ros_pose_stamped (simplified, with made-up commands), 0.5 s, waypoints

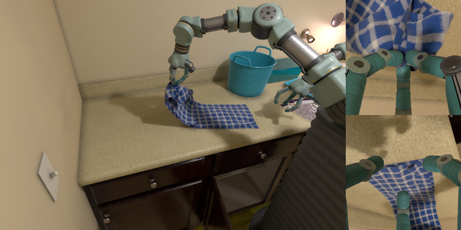R 379 81 119, 20 33 -92, -51 84 19, 54, tips 0 -35 147, 30 17 147, -30 17 147. L 521 604 248, 16 11 -98, -72 70 -4, 4, tips 0 12 145, 8 -4 144, -8 -5 145. Camera -286 857 674, 77 -23 -59, -28 -96 1
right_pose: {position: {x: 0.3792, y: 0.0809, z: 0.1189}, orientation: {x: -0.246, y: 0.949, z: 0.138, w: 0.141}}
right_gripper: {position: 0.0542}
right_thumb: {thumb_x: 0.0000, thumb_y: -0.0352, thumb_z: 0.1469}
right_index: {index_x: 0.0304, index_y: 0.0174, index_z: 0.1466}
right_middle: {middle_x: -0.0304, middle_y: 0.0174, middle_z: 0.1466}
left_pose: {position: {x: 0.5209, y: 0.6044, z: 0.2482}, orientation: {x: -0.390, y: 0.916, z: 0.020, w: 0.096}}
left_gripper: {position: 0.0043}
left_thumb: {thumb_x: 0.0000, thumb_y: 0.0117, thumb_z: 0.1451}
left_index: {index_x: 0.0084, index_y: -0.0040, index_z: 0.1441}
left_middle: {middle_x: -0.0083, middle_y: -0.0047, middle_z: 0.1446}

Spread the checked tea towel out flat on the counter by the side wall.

right_pose: {position: {x: 0.4217, y: 0.1953, z: 0.0689}, orientation: {x: -0.360, y: 0.916, z: 0.138, w: 0.112}}
right_gripper: {position: 0.0544}
right_thumb: {thumb_x: 0.0000, thumb_y: -0.0353, thumb_z: 0.1469}
right_index: {index_x: 0.0305, index_y: 0.0175, index_z: 0.1466}
right_middle: {middle_x: -0.0305, middle_y: 0.0175, middle_z: 0.1466}
left_pose: {position: {x: 0.5069, y: 0.7138, z: 0.1862}, orientation: {x: -0.385, y: 0.911, z: 0.050, w: 0.137}}
left_gripper: {position: 0.0000}
left_thumb: {thumb_x: 0.0000, thumb_y: 0.0063, thumb_z: 0.1425}
left_index: {index_x: 0.0026, index_y: -0.0013, index_z: 0.1414}
left_middle: {middle_x: -0.0004, middle_y: -0.0007, middle_z: 0.1405}
